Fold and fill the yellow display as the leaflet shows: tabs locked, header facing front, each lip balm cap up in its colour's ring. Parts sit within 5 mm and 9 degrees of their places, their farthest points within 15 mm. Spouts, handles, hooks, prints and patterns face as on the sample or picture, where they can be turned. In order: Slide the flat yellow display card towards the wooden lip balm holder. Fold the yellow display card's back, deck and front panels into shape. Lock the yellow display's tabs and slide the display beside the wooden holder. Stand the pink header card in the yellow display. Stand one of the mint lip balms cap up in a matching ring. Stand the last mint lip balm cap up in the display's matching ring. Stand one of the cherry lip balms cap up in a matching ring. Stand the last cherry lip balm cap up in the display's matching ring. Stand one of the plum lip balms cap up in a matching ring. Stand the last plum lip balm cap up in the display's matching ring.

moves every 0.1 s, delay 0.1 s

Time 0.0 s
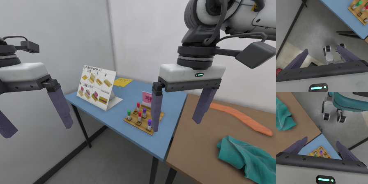C528 R528554300500600500402500479128e601499285 L432553296500600500598500521128e384499240 E488528

hold
R500498500 L500498500
R500491500e500491500 L500492500e500491500
R500483500e500482500 L500483500e500482500
R500477500e500478500 L500477500e500478500
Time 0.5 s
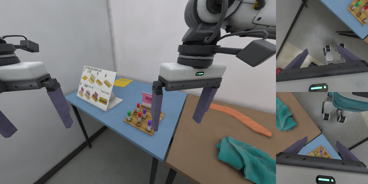C528 R528554300500600500402500480128e601499285 L432553296500600500598500521128e384499240 E488528

R500474500e499478500 L500474500e501478500
R500476500e499479500 L500476500e501479500
R500480500e500480500 L500479500e500480500
R500481500e500480500 L500481500e500480500
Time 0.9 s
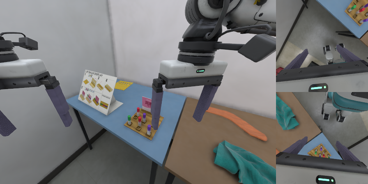C528 R528552300500600500402500479128e601499285 L432552296500600500598500520128e384498240 E488528

R500480500e500480500 L500480500e500480500
R500481500e500480500 L500481500e500480500
R500487500e501482501 L500486500e499482500
R500495500e501490501 Le498490500
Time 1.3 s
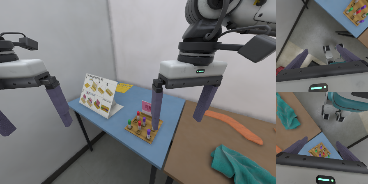C528 R528553300500600500402500479128e601499285 L432552296500600500598500520128e384499240 E488528

hold
hold
hold
hold
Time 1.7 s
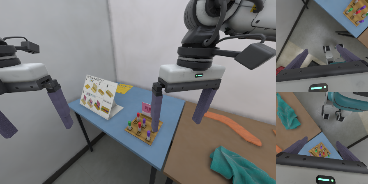C528 R528554300500600500402500480128e601500285 L432553296500600500598500521128e384499240 E488528

R500499500
B503500506
B507500516
B513500528
B518501539
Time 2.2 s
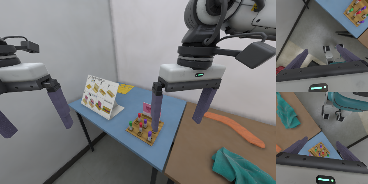C528 R528554300500600500402500479128e600500287 L432553296500600500598500521128e383499239 E488528

R499500501 L499500500 B523501549
B526501558
L499500500 B530502565
R499500500 B532502570
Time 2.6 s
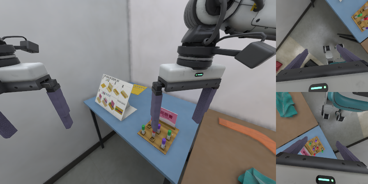C528 R528554301500600500402500479128e598499289 L432553296500600500598500521128e382499238 E488528

B534502574
B535503577
B535503578
B535503577
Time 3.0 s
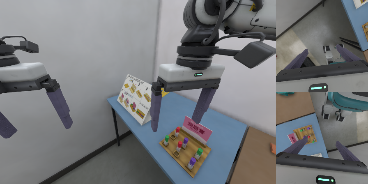C528 R528554300500600500402500479128e598499290 L432553296500600500598500521128e382499238 E488528

B534502574
B531502569
B528502562
B525501554
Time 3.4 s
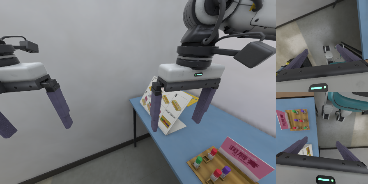C528 R528554300500600500402500479128e598499288 L432553296500600500598500521128e383499238 E488528

B521501545
R501500500 B516501536
B511500525
R501500499 B505500513
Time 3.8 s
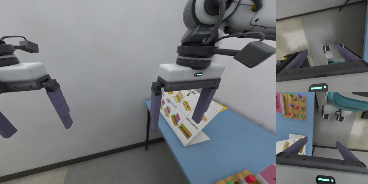C528 R528554300500600500402500480128e600499286 L432553296500600500598500521128e384499239 E488528

R502500499 L502500500 B505500503
B513500499
B527500499
B542500500
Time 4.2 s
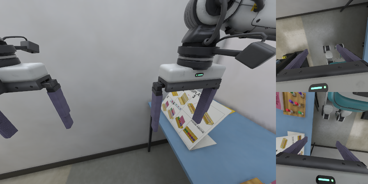C528 R528554301500600500402500479128e601500286 L432553296500600501598500521128e384499241 E488528

L499501503 B552500501
B558500501
B560500500
B558500500
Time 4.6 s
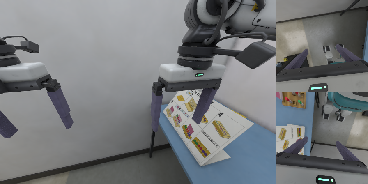C528 R528554300500600500402500480128e600500288 L432553296500600500598500521128e383499243 E488528

B551500500
B542500500
B529500500
B514500500
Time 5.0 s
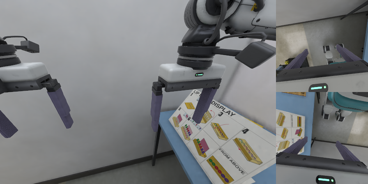C528 R528554300500600500402500480128e601499286 L432553296500600500598500521128e384499241 E488528

hold
hold
hold
hold
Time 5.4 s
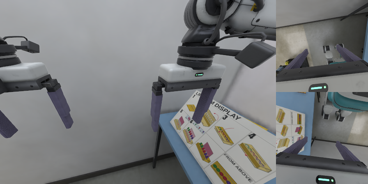C528 R528554300500600500402500479128e601500285 L432553296500600500598500521128e384499240 E488528

hold
hold
hold
B500500498
B501500494
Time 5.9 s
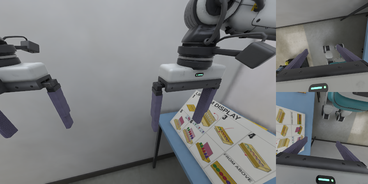C528 R528554300500600500402500479128e601499285 L432553296500600500598500521128e384499240 E488528

B502500488
B503500482
B503500476
B504500471
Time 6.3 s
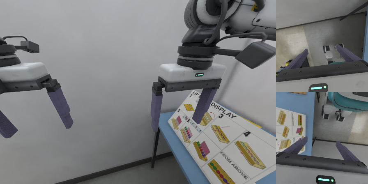C528 R528554300500600500402500480128e601499285 L432553296500600500598500521128e384499240 E488528

L501500500 B505500465
R501500500 B506500459
B506500454
B507499450
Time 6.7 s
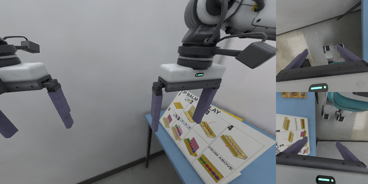C528 R529554300500600500402500480128e603500283 L433553296500600500598500521128e385499243 E488528

B508499445
L500500501 B509499440
B509500436
B509500432
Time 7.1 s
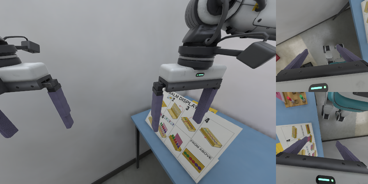C528 R529554300500600500402500480128e603500283 L433553296500600500598500521128e385499244 E488528

L501500500 B510499429
B511499426
B511499423
B511499420
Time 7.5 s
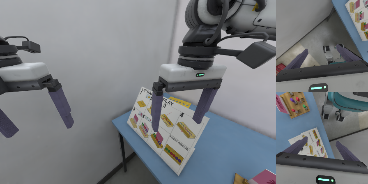C528 R529554300500600500402500480128e603500282 L433553296500600500598500521128e385499244 E488528

B511499419
R501500500 B512499418
B512499416
B512499415
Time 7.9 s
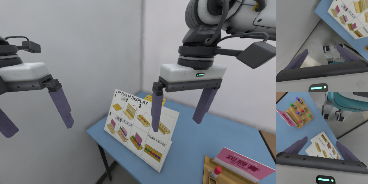C528 R529554300500600500402500480128e604500282 L433553296500600500598500521128e385499245 E488528

B512500415
B512500416
B512499416
B512499417
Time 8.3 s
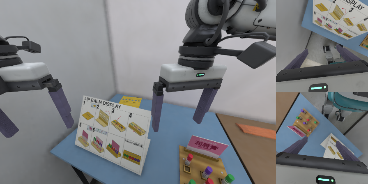C528 R529554300500600500402500480128e604500282 L433553296500600500598500521128e385499245 E488528

B511499418
B511499420
B511499423
B511499426
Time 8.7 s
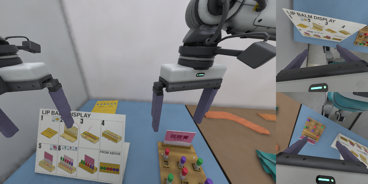C528 R529554300500600500402500480128e603500283 L433553296500600500598500521128e385499244 E488528

B510499428
B510499431
B509500436
B508500440
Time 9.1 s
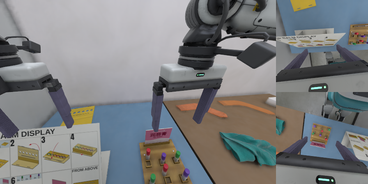C528 R529554300500600500402500479128e603500283 L433553296500600500598500521128e385499244 E488528

B508500444
B508499448
L500500500 B507499453
R499500500 B506500459
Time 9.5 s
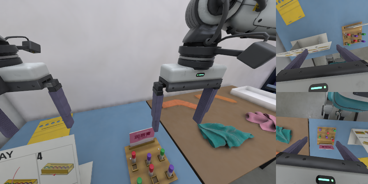C528 R529554300500600500402500480128e603500283 L433553296500600500598500521128e385499243 E488528

L499500499 B505500464
B504500469
B503500475
B502500481
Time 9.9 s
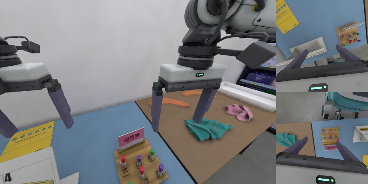C528 R529554300500600500402500479128e602500284 L433553296500600500598500521128e384499241 E488528

B502500487
R499500500 L499500499 B501500493
hold
hold
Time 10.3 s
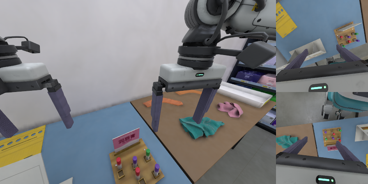C528 R528554300500600500402500479128e601499285 L432553296500600500598500521128e384499240 E488528

hold
hold
E501501
E516516
E543542
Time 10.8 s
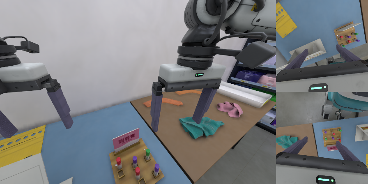C528 R529554300500600500402500480128e601499285 L433553296500600500598500520128e384499240 E488528

E568567
E576575
E560559
hold
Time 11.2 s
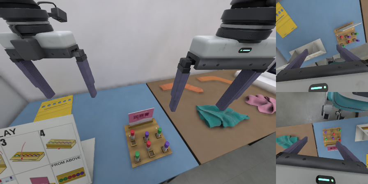C543 R547549292500600500400500506128e612494258 L453548314500600500600500494128e391494272 E503543

hold
hold
hold
hold
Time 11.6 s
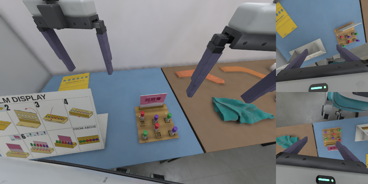C548 R551547289500600500401500514128e614492250 L460546318500600500599500486128e395492282 E508548

hold
R500500500500501500494 L499501501500499500496
R499500500498503501500 L492506506501497500500
R498500499495506503482 L484512513502493500488
R497501499492510505500 L475519521503489500500
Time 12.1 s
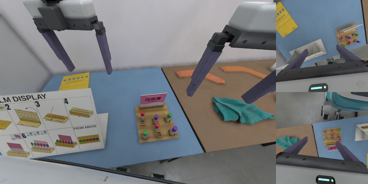C548 R551547289498600497402499519128e614493251 L456549321500600502600500491116e393494282 E508548

R496501498490512506470 L469524527504486500494
R496501498489513506500 L465526530505484500500
R496501499490514506488 L464527530505484501500e485514494
R496501499490514507500 L464527529505485501500e488513495
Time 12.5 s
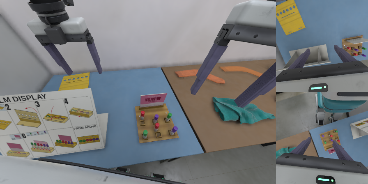C548 R549547288487598483408494539086e615495252 L442560333499600508599500514110e386501280 E508548

R496500498489514507488 L465527528504485501500e489514497
R495500499489514506500 L465529527504485501500e491514499
R494501500490514506489 L465529528504485502497
R494501500490514507500 L465529527504485502497
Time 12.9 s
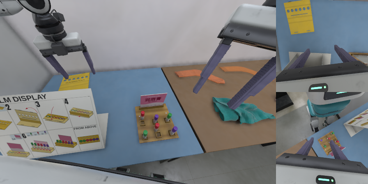C548 R547548288474593473417493556064e616498253 L428571344496599512594500533110e382506279 E508548

R494501501490514507491 L465529527504486502500e495520504
R492502502490514507500e504506499 L465529527504486502500
R489503504490514507493 L465530527503486501500
R486505506491514507500 L465529526503488502500e501516508
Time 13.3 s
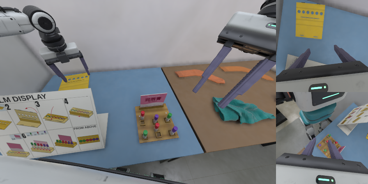C548 R544548289458584467432495573047e619501253 L413584356490598515585500553107e381513281 E508548

R483509508492515508500 L465530526503489502500e502519510
R476513512493515509500 L465530526503489502500
R470516517495515509500 L466530526503489502500
R468518519495516509500 L466530526502489502500
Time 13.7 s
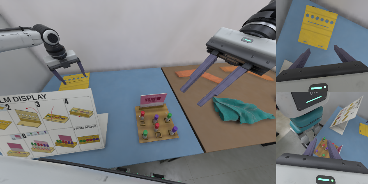C548 R533554294439573470453497588047e620507255 L395599369484597516573500569107e383522287 E508548

R468518519495516509500e500511507 L468528525502489502500
R468519519496516509500e499511508 L475522520503491502500
R470517519496515509500e499511508 L482516514502494501500
R482510511498509506500 L491508508
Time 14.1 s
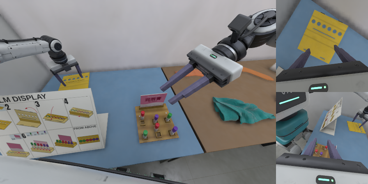C548 R520562303424562481475500597047e620512259 L384609377480597515562500578107e388527294 E508548

R494503504
hold
hold
R494504503499503501500 L500509500
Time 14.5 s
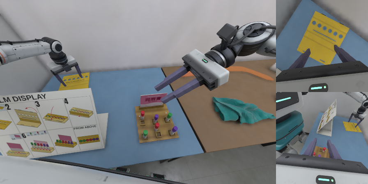C548 R518562304422561483478499597047e620512259 L383610378480597516562500578107e389528294 E508548

R488507506498506503500 L499519499
R485508508498507504500 L499527499
R485508509499507504500 L500529499
R485509509498507504500 L501524500e504508503
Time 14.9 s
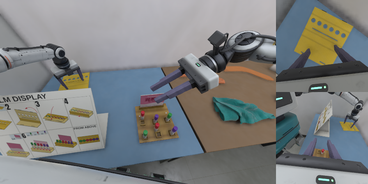C548 R512566307418556489487501599047e619515261 L383620377480597516562500578107e390533295 E508548

R485509509498508504500 L501516500501501500500e502503502
R485508509498508504500 L507508497501504500500
R484509510498508505500 L514508493500509500500
R484509510498508505500 L525508488499513499500
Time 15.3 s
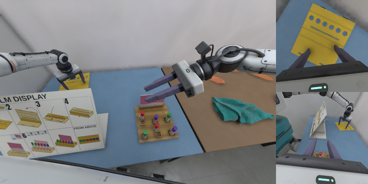C548 R505570311414550497499504600047e618519264 L384623377479596519567500574107e389532295 E508548

R485509509498507504500 L534508484498517498500
R485508510498508504500 L537508484498519498500
R484508510499508504500 L535508484498519498500
R484508509499508503500 L536508484498519498500
